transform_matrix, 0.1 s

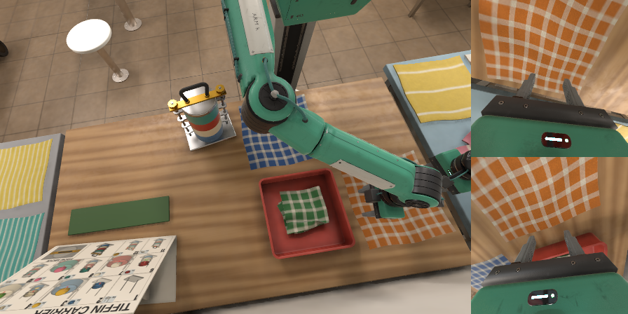R 668 38 76, 0 -6 -100, 98 -19 1, 60. L 633 246 72, -1 -4 -100, -99 -13 1, 58. Base. Camera 717 -327 763, -36 -1 -93, 15 99 -6
right matrix: 0.191 0.982 -0.003 0.668 0.980 -0.191 -0.056 0.038 -0.056 0.008 -0.998 0.076; gripper: 0.060
left matrix: 0.130 -0.992 -0.007 0.633 -0.991 -0.129 -0.038 0.246 0.036 0.012 -0.999 0.072; gripper: 0.058
base: 0.000 0.000 0.000

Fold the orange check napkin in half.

right matrix: 0.061 0.998 -0.001 0.665 0.998 -0.061 -0.018 0.046 -0.018 0.000 -1.000 0.069; gripper: 0.062
left matrix: 0.029 -1.000 0.000 0.645 -1.000 -0.029 -0.010 0.276 0.010 0.001 -1.000 0.067
